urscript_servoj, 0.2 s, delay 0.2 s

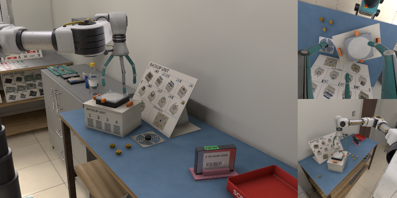R joints 94 47 -89 111 93 -93 -9, 558 -194 1048, 1 0 -100, 29 96 0, 156, tips 0 -85 200, 73 42 200, -73 42 200. Torso joints 412. Base. Camera -35 -1371 1463, 50 79 -35, 85 -53 1
servoj([1.6478, 0.8254, -1.5484, 1.9397, 1.6247, -1.6226, -0.1583])
rq_move(28)
set_thumb([0.000, -0.085, 0.200])
set_index([0.073, 0.042, 0.200])
set_middle([-0.073, 0.042, 0.200])
set_torso([0.412])
set_base([0.000, 0.000, 0.0000])

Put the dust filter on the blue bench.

servoj([1.6140, 0.7572, -1.5601, 1.9823, 1.6021, -1.5934, 0.2123])
set_thumb([0.000, -0.084, 0.200])
